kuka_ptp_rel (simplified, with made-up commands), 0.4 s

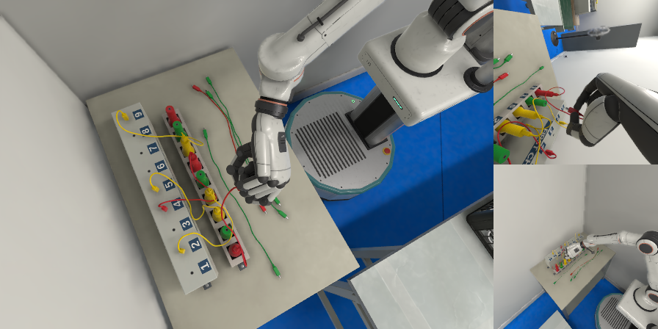R joints -1 28 101 -84 -48 18, 766 158 264, 73 8 -68, -9 100 2, 0, tips 26 51 154, 26 79 156, 9 64 88, -15 62 78, -32 60 72. Torso joints 580. Base. Camera 849 273 891, -20 -25 -95, -89 45 7

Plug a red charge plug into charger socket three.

PTP_REL {A1 -1.00, A2 -0.08, A3 1.31, A4 6.98, A5 3.04, A6 -6.68}
SET_thumb({thumb_x -0.3, thumb_y 3.0, thumb_z -1.2})
SET_index({index_x 1.0, index_y -2.1, index_z -1.0})
SET_middle({middle_x 0.0, middle_y -0.5, middle_z 1.5})
SET_ring({ring_x 0.4, ring_y -0.8, ring_z 1.9})
